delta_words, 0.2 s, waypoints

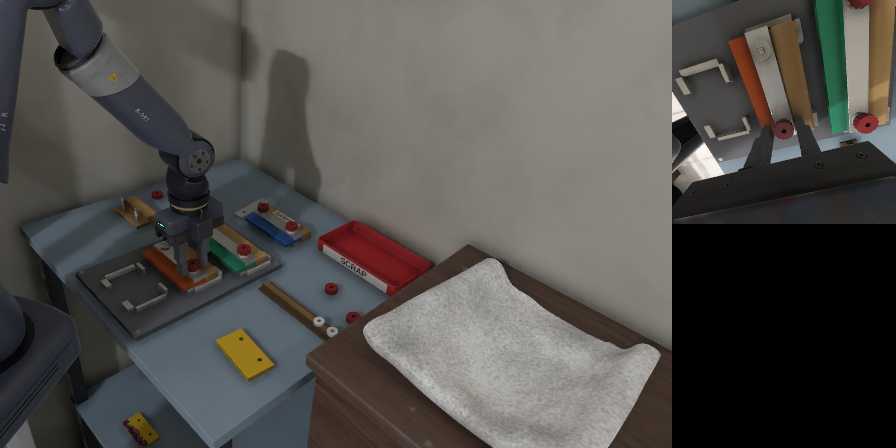R -204 596 766, 0 100 0, 67 0 75, 33. Camera 652, 6 53 84, 99 -10 0

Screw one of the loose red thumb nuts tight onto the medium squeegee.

R right 0 ccw 28 close 32
